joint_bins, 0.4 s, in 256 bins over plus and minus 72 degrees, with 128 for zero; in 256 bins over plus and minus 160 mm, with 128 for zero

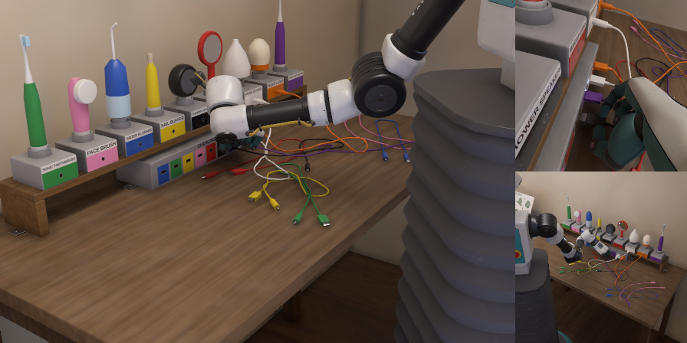R joints 20 21 57 -24 -89 141, 410 -558 26, 26 -33 -91, -76 -65 2, 5, tips 18 32 107, 19 59 109, 7 45 63, -10 44 55, -22 42 50. Torso joints 427. Base. Camera 469 827 533, -8 -92 -38, -100 9 -1

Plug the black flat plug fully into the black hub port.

131 128 124 128 130 128 0 128 129 127 128 128 128 128 128 128 128 128 128 128 128 128 128 128 128 128
